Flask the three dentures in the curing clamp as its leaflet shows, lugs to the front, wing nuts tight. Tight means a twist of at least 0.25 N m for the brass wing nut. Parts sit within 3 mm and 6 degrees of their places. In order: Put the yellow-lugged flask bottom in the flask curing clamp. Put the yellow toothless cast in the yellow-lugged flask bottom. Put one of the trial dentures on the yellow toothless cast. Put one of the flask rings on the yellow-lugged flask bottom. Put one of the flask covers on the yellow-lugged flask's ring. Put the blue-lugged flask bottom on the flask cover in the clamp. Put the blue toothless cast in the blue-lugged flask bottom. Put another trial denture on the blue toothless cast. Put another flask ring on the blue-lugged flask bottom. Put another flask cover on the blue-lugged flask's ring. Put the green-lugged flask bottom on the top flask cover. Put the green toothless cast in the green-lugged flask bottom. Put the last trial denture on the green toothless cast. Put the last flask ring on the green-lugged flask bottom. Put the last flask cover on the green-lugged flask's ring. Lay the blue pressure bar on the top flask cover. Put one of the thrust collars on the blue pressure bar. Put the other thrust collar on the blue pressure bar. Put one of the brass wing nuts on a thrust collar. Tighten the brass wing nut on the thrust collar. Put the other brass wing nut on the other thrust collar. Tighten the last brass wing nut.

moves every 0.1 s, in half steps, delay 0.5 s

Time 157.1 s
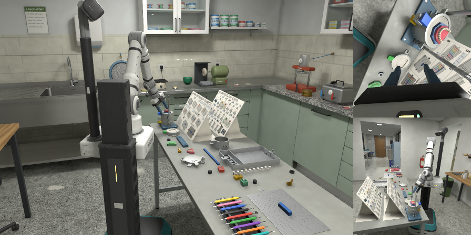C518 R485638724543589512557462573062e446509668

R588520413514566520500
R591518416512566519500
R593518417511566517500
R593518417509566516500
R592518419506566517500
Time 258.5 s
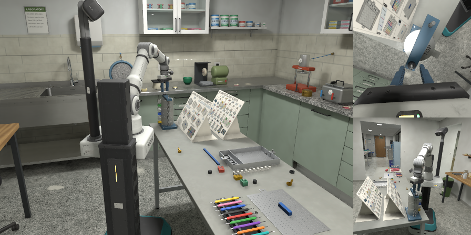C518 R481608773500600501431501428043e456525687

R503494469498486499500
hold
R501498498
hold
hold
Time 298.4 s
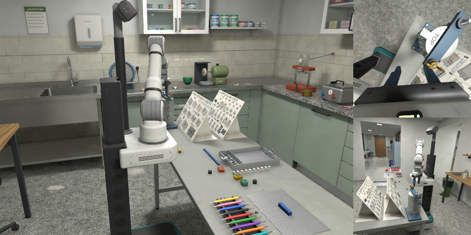C518 R479611734500600500560500580060e476516649

R563500470502480501500
R549500451502480501500
R520498443500480500500
R490498447498480499500
R463500463499480498500
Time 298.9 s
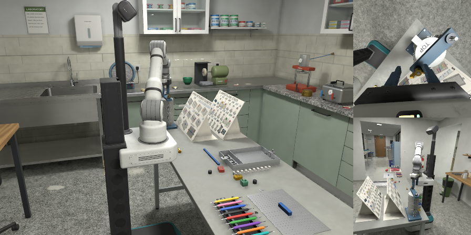C518 R486612744500600499544501590060e477522657

R447500481500480500500
R444500507500480500500
R452500530498480499500
R474500547498480499500
R504502551500480500500
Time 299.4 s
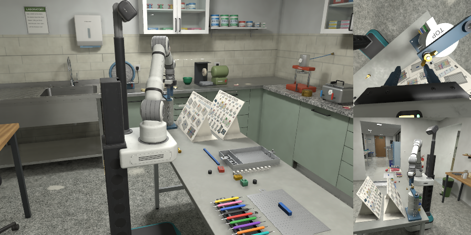C518 R492612732500600500526500597061e481516649

R535502537502480501500
R552500521502482501500
R542500508500488500500
hold
hold
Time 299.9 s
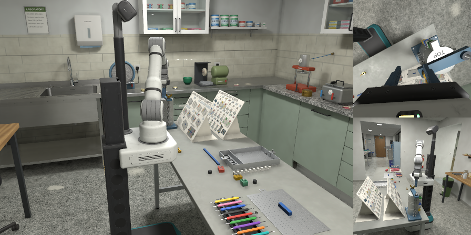C518 R482612737500600499508501600059e476517651

hold
hold
R501500504500500500470
R499500510500498500500
R500500515500496500500
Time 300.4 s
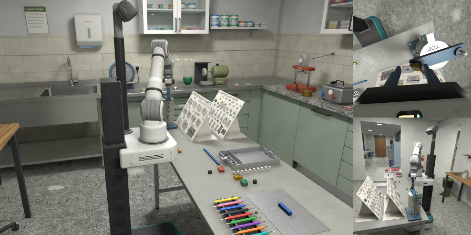C518 R489612741500600500496500600060e480521655

R500500515500496500500
R501500511
R500500506500506500500
R499500504500544500500
R499500502500584500500
R498500501502604501500
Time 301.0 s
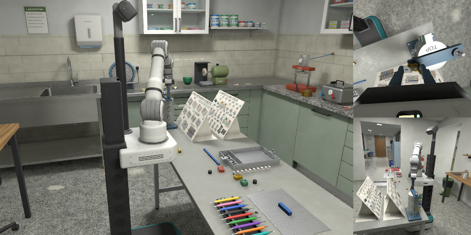C518 R489612743500600500495500600041e480522656

R498500501502608501500
R499500502500610500500
R500500500500610500500
R500500500502608501500
R500500500502608501500
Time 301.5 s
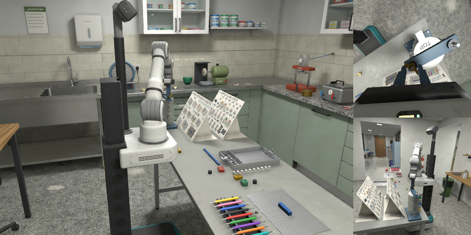C518 R490612745500600500525500597030e480524658

R500500500501610502500
R501500498499602502500
R499500498500564500500
R499500498500524500500
hold
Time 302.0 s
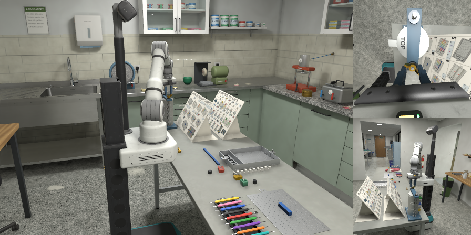C518 R489612745500600500595500530030e480524658

hold
R499500498500548500500
R499500498500596500500
R499500498500616500500
R497498497501618502500
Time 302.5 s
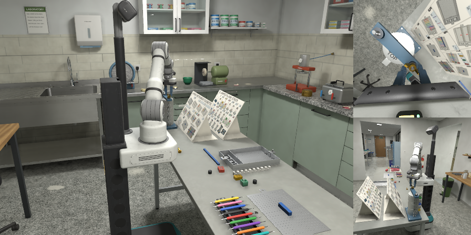C518 R490612746500600500593500462031e480524658

R497498497501618502500
R496498499500610500500
R496498499500570500500
R496498499502528501500
hold
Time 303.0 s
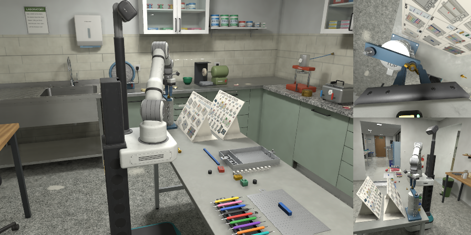C518 R490612746501600500559500419031e480524658

hold
R496498499499542502500
R496498499499582502500
R496498499500600500500
R496498501502594501500
